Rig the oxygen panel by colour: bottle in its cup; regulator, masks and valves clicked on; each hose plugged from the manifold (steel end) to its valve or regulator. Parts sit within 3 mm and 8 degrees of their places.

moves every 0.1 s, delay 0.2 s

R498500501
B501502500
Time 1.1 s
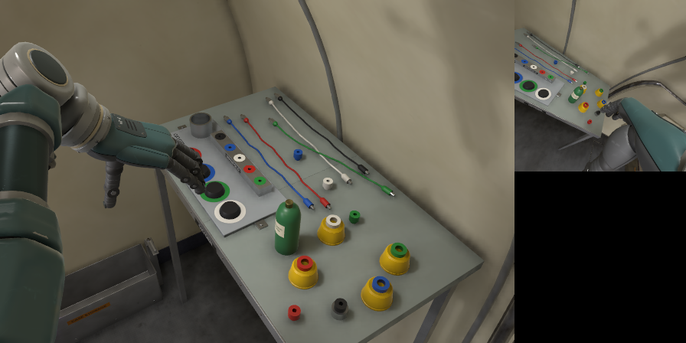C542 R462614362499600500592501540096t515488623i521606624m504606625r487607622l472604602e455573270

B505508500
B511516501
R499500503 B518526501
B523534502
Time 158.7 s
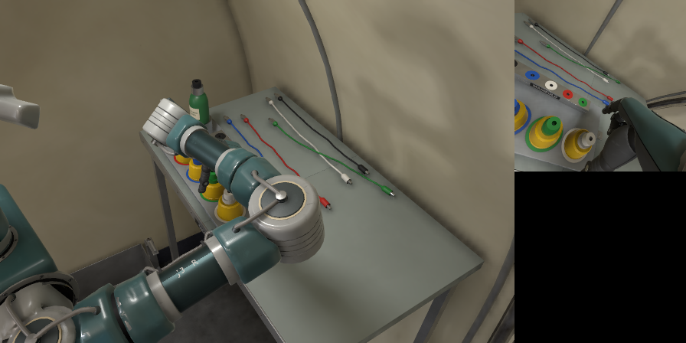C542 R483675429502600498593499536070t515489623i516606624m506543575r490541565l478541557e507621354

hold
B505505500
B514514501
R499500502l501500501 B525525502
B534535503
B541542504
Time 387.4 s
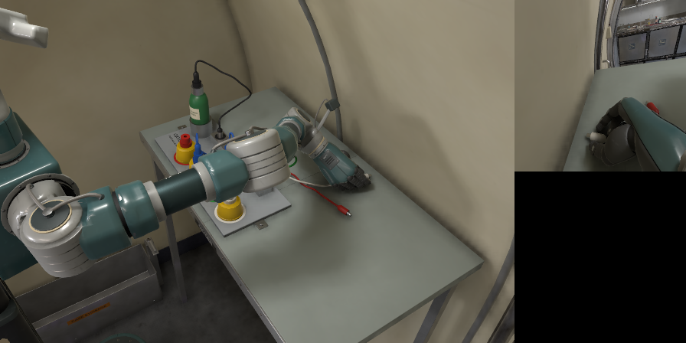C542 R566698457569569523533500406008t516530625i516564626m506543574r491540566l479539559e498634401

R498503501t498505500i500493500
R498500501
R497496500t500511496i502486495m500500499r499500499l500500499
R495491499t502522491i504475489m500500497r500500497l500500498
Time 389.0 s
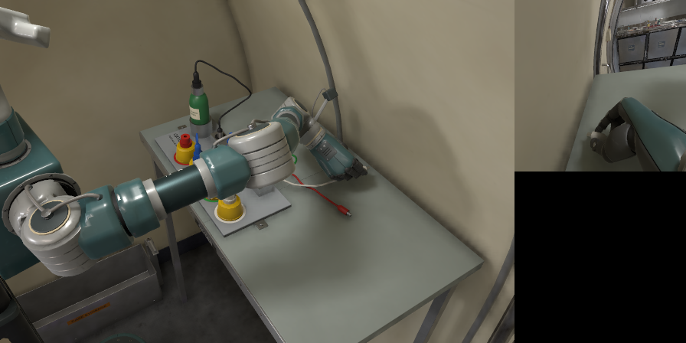C542 R564691456568569524533500406001t516535624i516558626m506544565r491541557l479541552e499628397

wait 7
R493490494498498502500
R486480488495496504500
R478469480493493507500
R472466475491492509500
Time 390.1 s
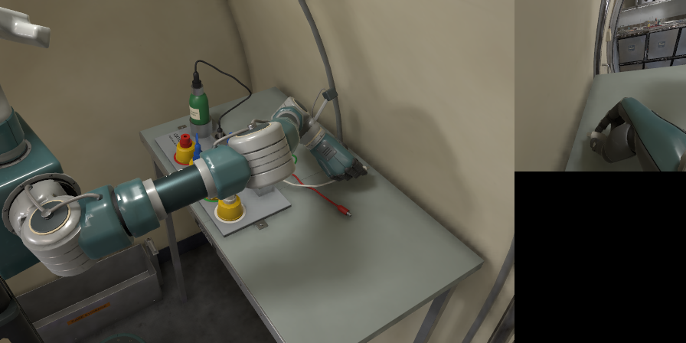C542 R563690456567570524534499406001t516535624i516558626m506544564r491541558l479538554e499627396

R470467474490491510500
R470473476489490511500
R471480478488490512500
R472483479487490513500
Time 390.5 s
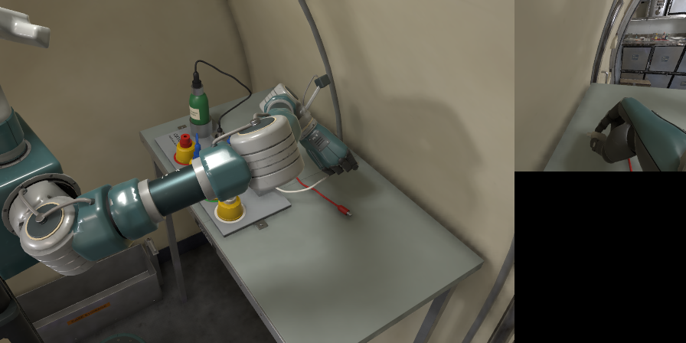C542 R553678447556580522544494410001t516535624i516558626m506544564r491541558l479538554e500615383

R471486479487490513500
R470487479488490512500
R470488479488490512500
R470488480488490512500
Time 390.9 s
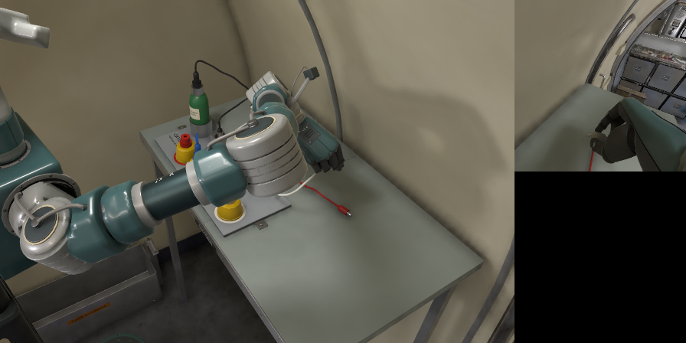C542 R541671438538591515558489419001t516535624i516558626m506544564r491541558l479538554e500608373

R468490481488490513500e496489485
R465491483488490512500e495489488
R459494488488490512500e495491496
R454498495488490512500e495491505
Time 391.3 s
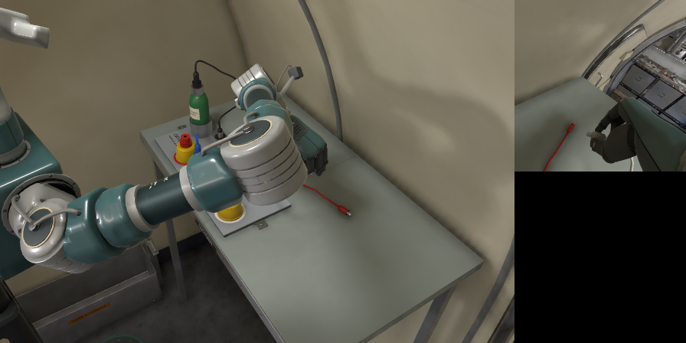C542 R528667430520598504571489430001t516535624i516558626m506544564r491541558l479538554e498604366

R451501501488490513500e491484515
R450502504488490513500e490484520
R450503504488490513500e487483523
R451505504488490512500e487485524
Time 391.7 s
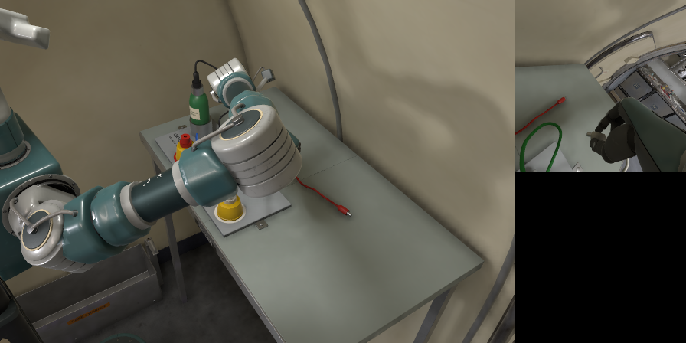C542 R510666427503599490582492443001t516535624i516558626m506544564r491541558l479538554e496599367

R455506504489490512500e489490524
R460509504490491510500
R473515503494495507500
R485518502
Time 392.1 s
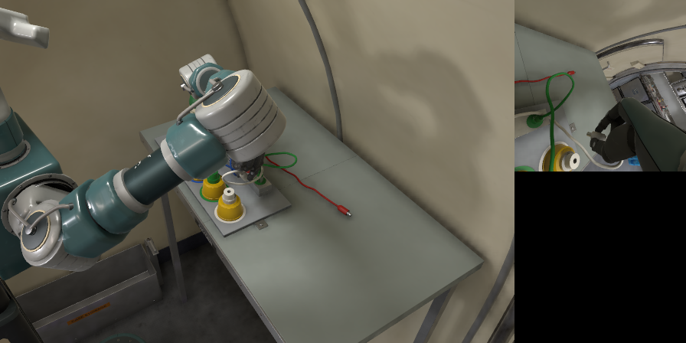C542 R490668428489596474590499456001t516535624i516558626m506544564r491541558l479538554e491592377

R494513501
hold
hold
hold
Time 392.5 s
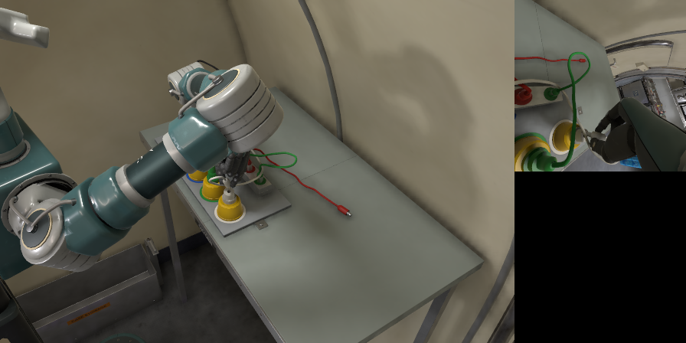C542 R483674429484594469592502460001t516535624i516558626m506544564r491541558l479538554e491595383

R498501502500500502500
R498503503500499503500
R498505502
R498504499
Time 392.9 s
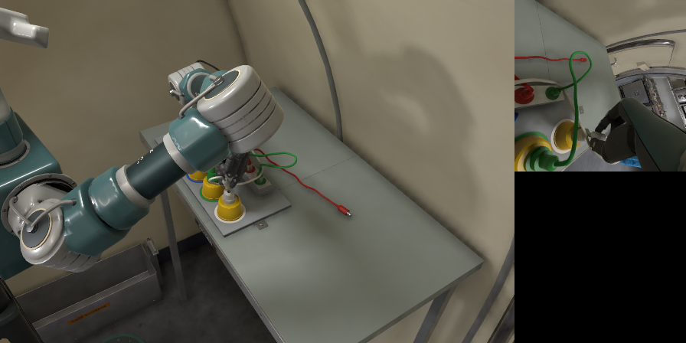C542 R482674429483593469592504460001t516535624i516558626m506544564r491541558l479538554e491595383

R498503496
R499502496
hold
R499501499
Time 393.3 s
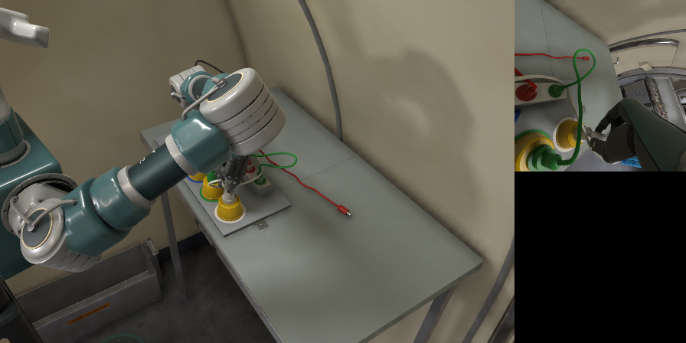C542 R482676429482593469592505461001t516535624i516558626m506544564r491541558l479538554e492596383

R499501500
hold
hold
hold
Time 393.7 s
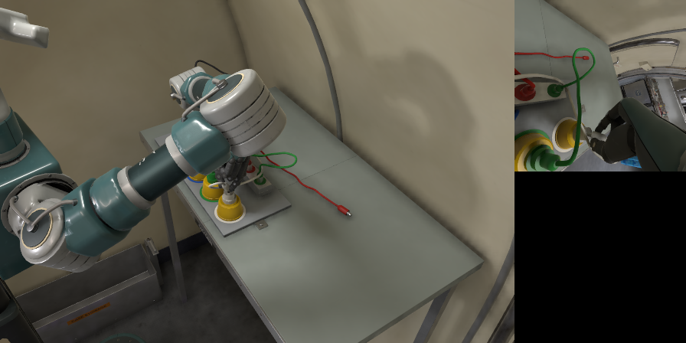C542 R482676429482593469592505461001t516535624i516558626m506544564r491541558l479538554e492596382

R500501502492500503500
R500502505484500506500e491501526
R501502508480500507500e486499535
R500501508480500507500e486502535
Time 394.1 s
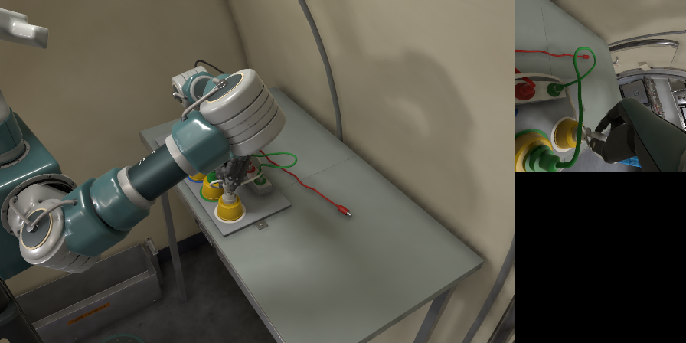C542 R483676428479591463592505461001t516535624i516558626m506544564r491541558l479538554e492597384

R500502507480500507500e488507534
R501503505481500507500e491512531
R500501504488500504500
hold
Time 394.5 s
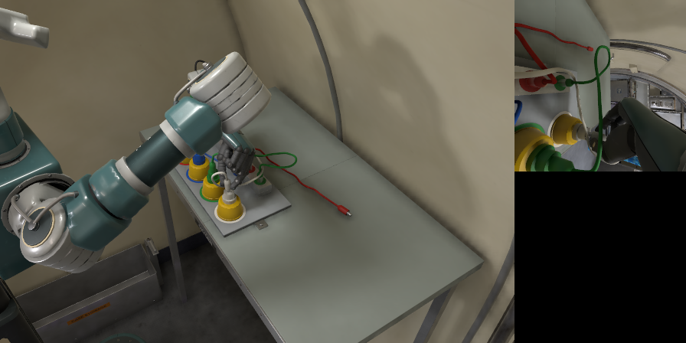C542 R483676431470574440591504460001t516535624i516558626m506544564r491541558l479538554e487598397

hold
R498500499
hold
hold
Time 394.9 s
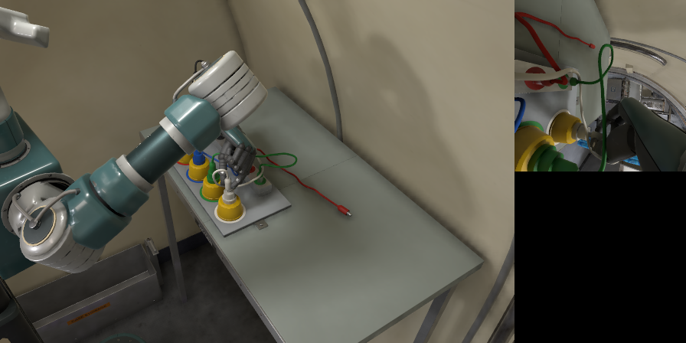C542 R483676431468569435591503459001t516535624i516558626m506544564r491541558l479538554e485600402

hold
hold
R499501500
R499503501
R499505501
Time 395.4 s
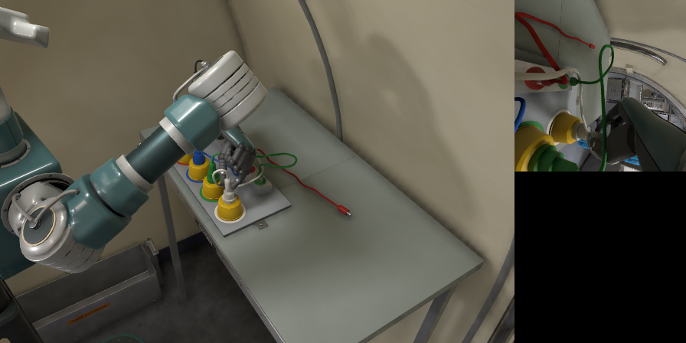C542 R483676431469569435591503459001t516535624i516558626m506544564r491541558l479538554e485600402

R498506501
R498506500
R498506500
R498506500
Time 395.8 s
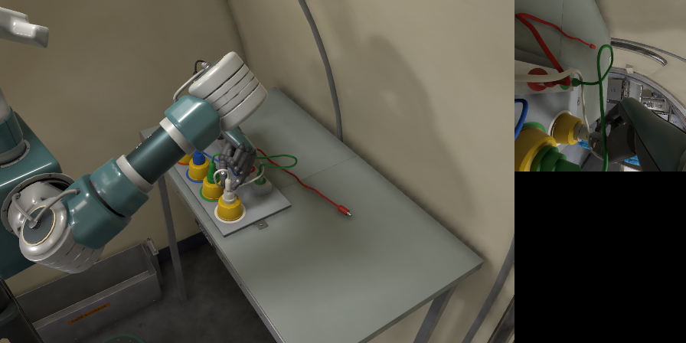C542 R483677431469569435591503459001t515535624i516558626m506544564r491541558l479538554e485600403

hold
R498502499
R498499499
R498497499
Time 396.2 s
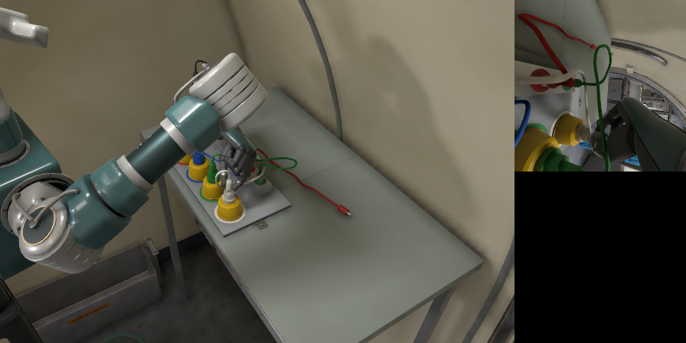C542 R484678432469569435591503459001t513536624i516559626m506544564r491541558l479538554e486601403

R497496499
hold
R498497500
hold
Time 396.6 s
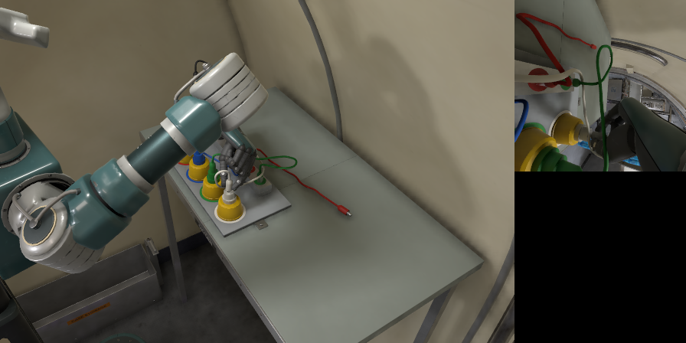C542 R483677431469569435591503459001t516535624i516559626m506544564r491541558l479538554e486600403

hold
hold
R499501501
R498505501
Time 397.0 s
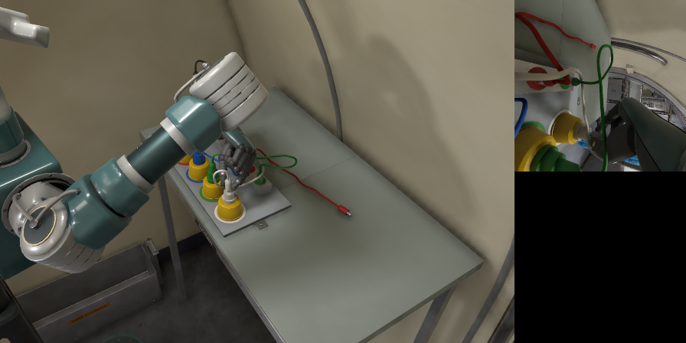C542 R483677431469569435591503459001t517535624i516559626m506544564r491541558l479538554e486600402

R498508501
R498508501
R498507500
R499506499
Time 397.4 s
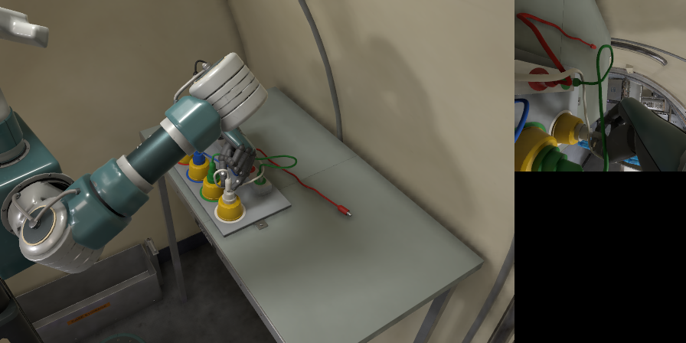C542 R483678431469569435591503459001t515536624i516559626m506544564r491541558l479538554e486601403

R498506499
hold
R497502499
R497498499
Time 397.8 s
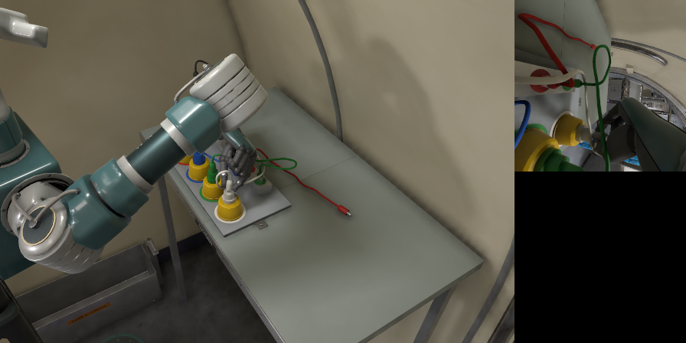C542 R484678432469569435591503459001t513536624i516559626m506544564r491541558l479538554e486601403

hold
hold
hold
R498500500t501496501i500503500m500501506r499499506l499501505
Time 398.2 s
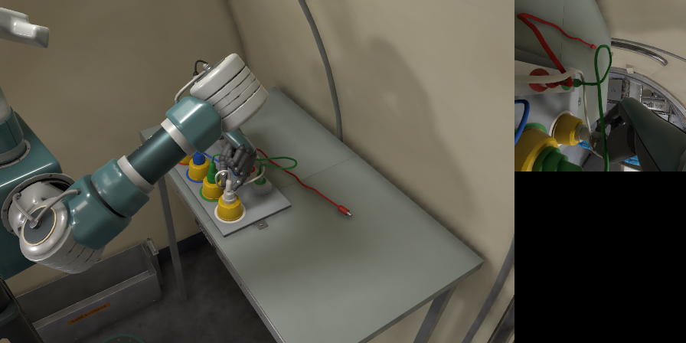C542 R483678431469569435591503459001t515536624i516559626m506544564r491541558l479538554e486601403

Rt500492501i499507500m500500506
Rt500491500i499508499
Rt500492500m500500502r500500502
Rt500495500i500501500m500500502r500500502l501500501
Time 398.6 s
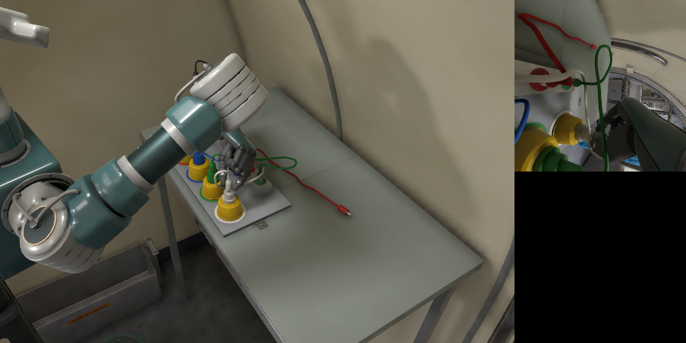C542 R483678431469569435591503459005t515533624i515562626m506544569r490540562l478539558e486601403

Rm500500502
Rm500500502
Rm500500502r500501501
R498499500t500501500i500499500m500500502
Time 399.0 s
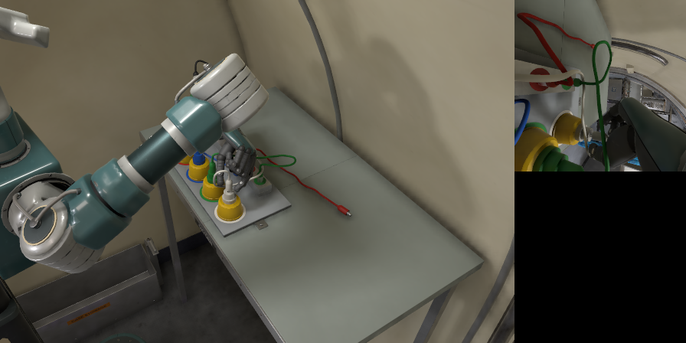C542 R483678431469569435591503459014t515526624i515566625m506544572r490540565l479539559e486601403

hold
R498498499501500499500t500502500
R498495498506500497500
R498493498511500495500t500501500
R497492497514500493500t500501500
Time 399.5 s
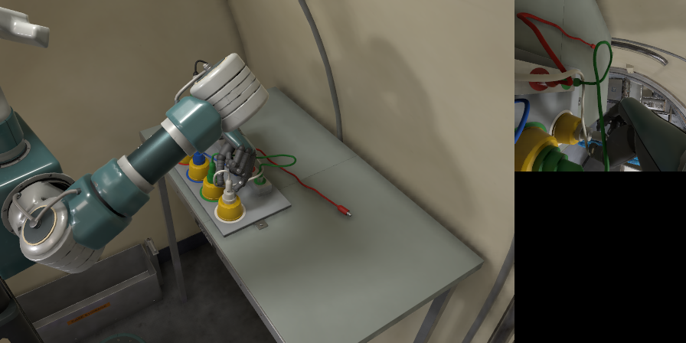C542 R483678431469569435591503459013t515527624i515565626m506544574r490540566l479539560e486601402

R497492497514500493500e499484481
R498492497515500493500t500501500e498484479
R498492498515500493500
R497492497515500493500
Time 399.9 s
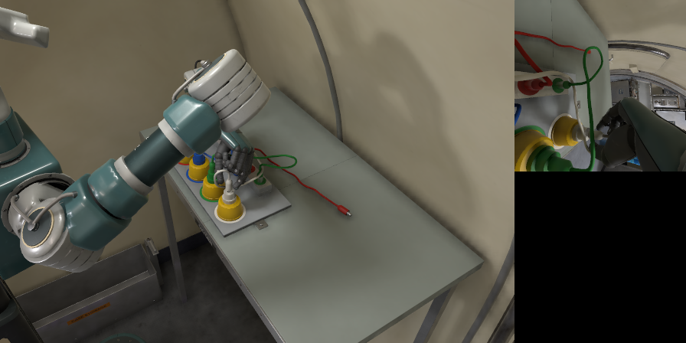C542 R483675431475582448591502460012t515528624i515565626m506544574r490540566l479539560e486595395

R497492497515500493500
R497493497515500493500
R497495497514501493500
R497497497514501493500
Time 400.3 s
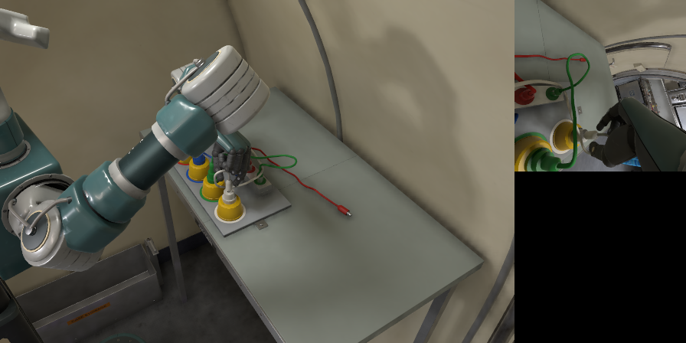C542 R483673430484593466592501460011t515529624i515565626m506544574r490540566l479539560e486589386

R497498498514500493500
R498499499510500496500
hold
hold
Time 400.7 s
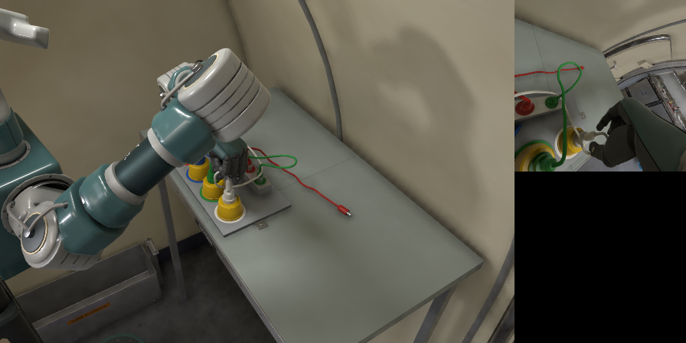C542 R483671430494599485591500459011t515529624i515565626m506544574r490540566l479539560e486586378

hold
hold
R499499501t499505500i500495500
R500499502
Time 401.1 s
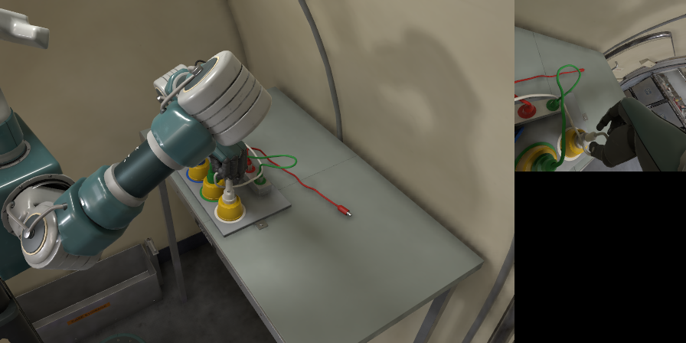C542 R483671430495599489591500459011t515529624i515565626m506544574r490540566l479539560e486586377

R500500502t500505500i501494500
Rt501504500i501494500
Rt501504500i501494500
R499500500t500504500i500494500
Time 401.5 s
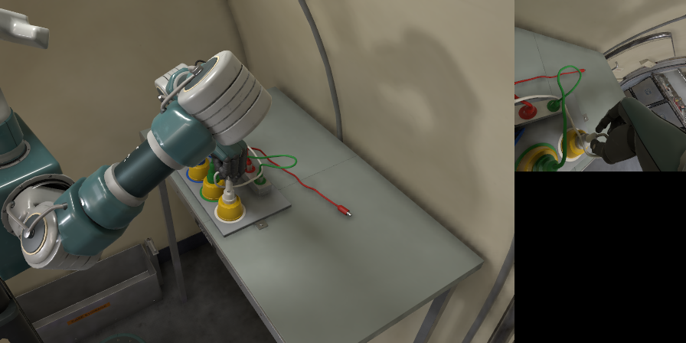C542 R483671431495599489591500459003t515533624i516560626m506544574r490540566l479539560e486586377

R498501499t500504500i500498500e499498501
R498502499i500500499
R498505498t500507498i501491497l500500499
R498507497t501508497i502489497m500500498r500500498l500500498
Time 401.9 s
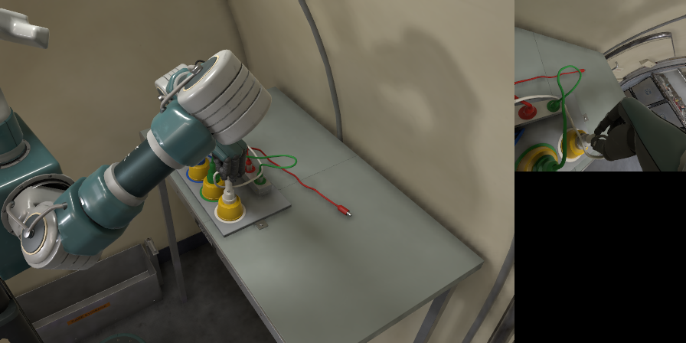C542 R483672431495599489591500459000t515537625i516556626m506544574r490540566l479539560e486586377

Rm500500497r500500497l500500497
R498506498m500500497
Rm500500497r500501498l500501498
Rr500501498
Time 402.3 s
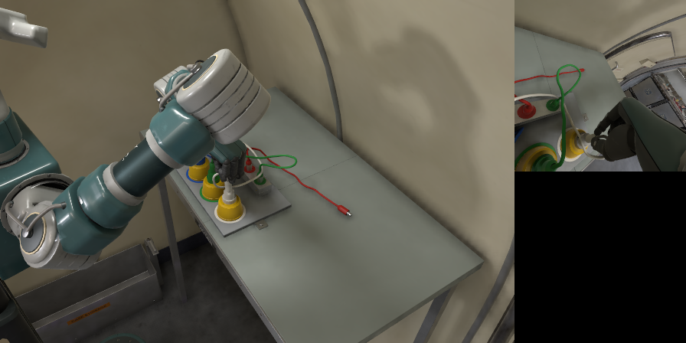C542 R483672430495599489591500459000t515536624i517554626m506544572r490540564l479539557e486586377

hold
R499507499
R499510499
R498513498
R498515498
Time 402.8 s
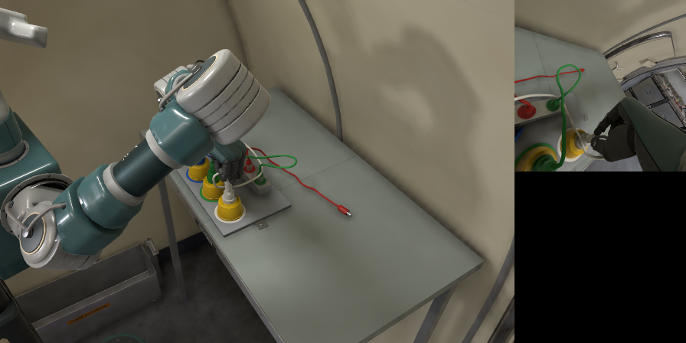C542 R483672430495599489591500459000t515536624i517554626m506544569r490541561l478540556e486586377

R498517498
R498516499
R498517498
R498518498
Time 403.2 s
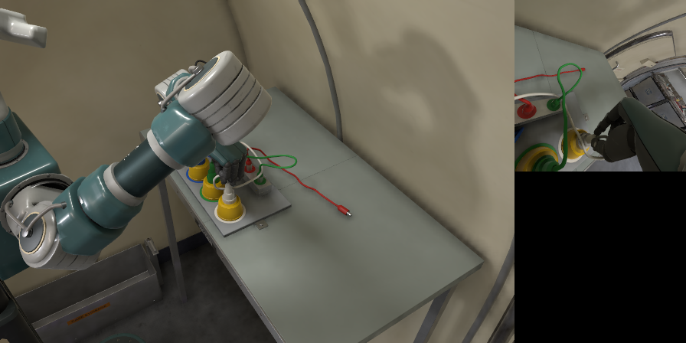C542 R483674430496599490591500459000t514536624i517554626m506544569r490541561l478540556e486587378

R498514498
R498508498
R498502499
R497498499
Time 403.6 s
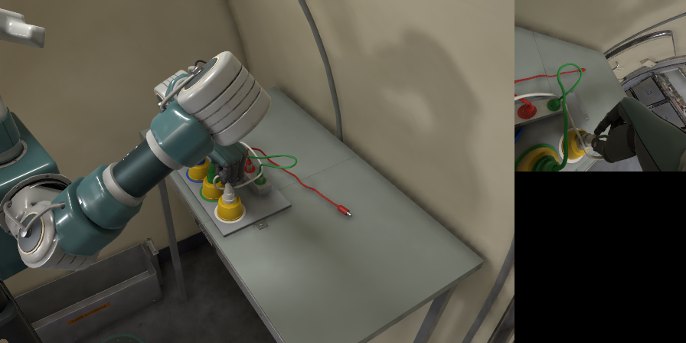C542 R483674430496599490591499459000t514536624i516555626m506544569r490541561l478540556e487587378

R497496499
hold
Rm500500499
hold
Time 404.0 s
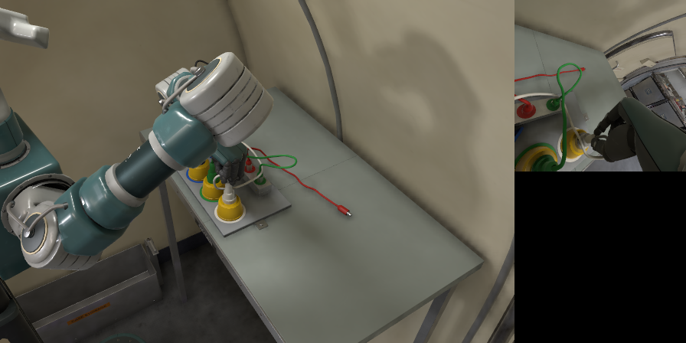C542 R483673430495599489591500459000t515536624i517554626m506544569r490541561l478540556e486587377

R498498500
Ri501492497
R498499500t500504498i500497498m500500501r500500501
Rt500496500i499506500m500500504r500500502l501499502
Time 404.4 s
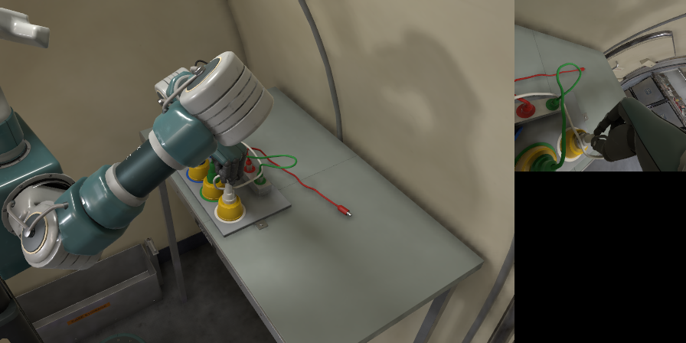C542 R483673430495599489591500459000t515536624i517554626m506544569r490541561l478540556e486587377

Rt500491500i499512500m500500505l501499503
R499496500t500490501i499513500m500500502r500500502
R501487501t500493500m500500502r500500502l500500502
R504477503499499499500i499504500e494491491
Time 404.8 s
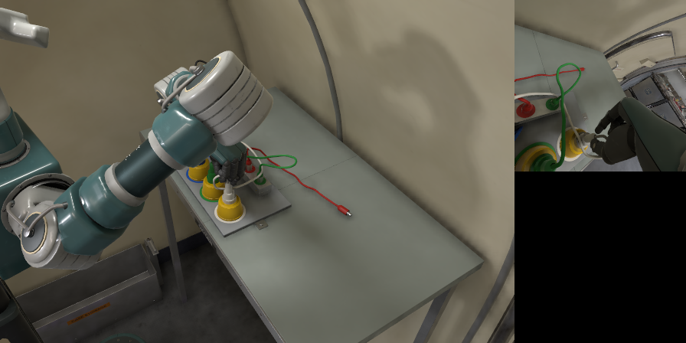C542 R483673430495599489591500459006t515531624i516561626m507544573r490541563l479539558e486587377

R514474504497494499500r500500502e495492488
R524477505495488499500r500499501
R533484505494484499500i500499500
R537490504493482498500
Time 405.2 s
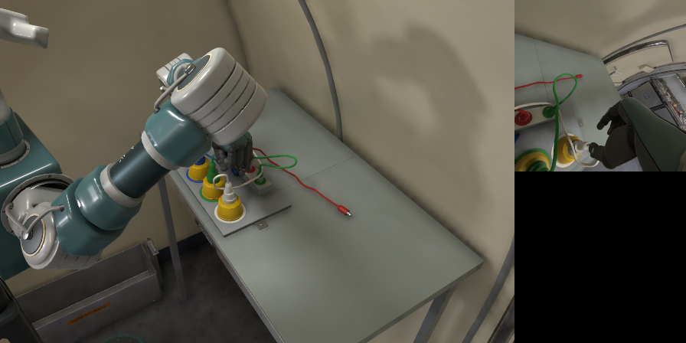C542 R487664430496599486593499464014t515527624i515567626m507544574r490541566l479539559e484584374

R537494504493480498500
R537496504493480498500
R537497504493480498500
R537499504492481498500e514517489
